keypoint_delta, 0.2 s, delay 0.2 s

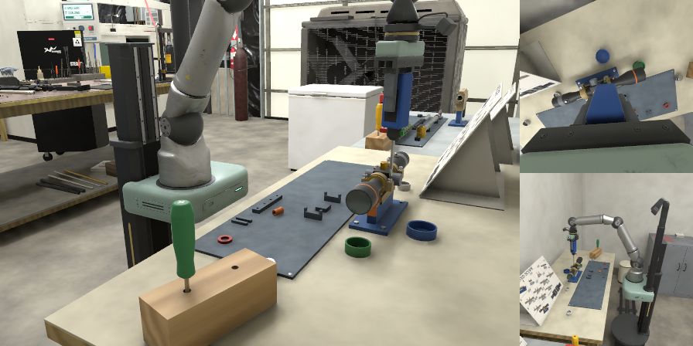R 272 118 836, 0 100 -1, -71 -1 -71, 42. Base. Camera 378, 0 30 96, 100 2 0

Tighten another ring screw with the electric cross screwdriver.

R500504500472500471528500529 B500500500
